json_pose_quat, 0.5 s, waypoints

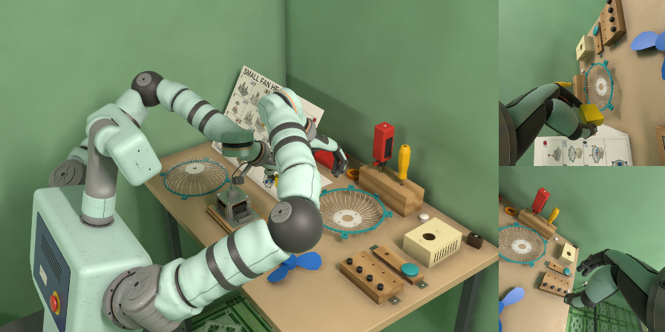R 567 -154 311, 0 0 -100, 94 -35 0, 44, tips 13 11 105, 20 67 106, 5 67 105. L 603 57 171, 35 43 -84, -78 63 0, 19, tips 12 -17 104, 12 -61 105, 5 -38 53. Base. Camera -107 -972 1006, 43 72 -54, 84 -54 -5
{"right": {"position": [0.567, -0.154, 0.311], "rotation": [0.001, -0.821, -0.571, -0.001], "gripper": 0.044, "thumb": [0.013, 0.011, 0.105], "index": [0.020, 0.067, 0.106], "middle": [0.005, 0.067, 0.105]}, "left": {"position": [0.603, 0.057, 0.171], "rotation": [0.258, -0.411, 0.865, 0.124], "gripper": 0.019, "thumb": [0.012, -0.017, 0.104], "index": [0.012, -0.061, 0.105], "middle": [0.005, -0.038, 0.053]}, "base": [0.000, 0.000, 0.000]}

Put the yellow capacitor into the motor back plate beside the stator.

{"left": {"position": [0.535, 0.123, 0.121], "rotation": [0.208, -0.647, 0.707, 0.193], "gripper": 0.004, "thumb": [0.014, -0.027, 0.102], "index": [0.014, -0.051, 0.104], "middle": [0.005, -0.038, 0.052]}}
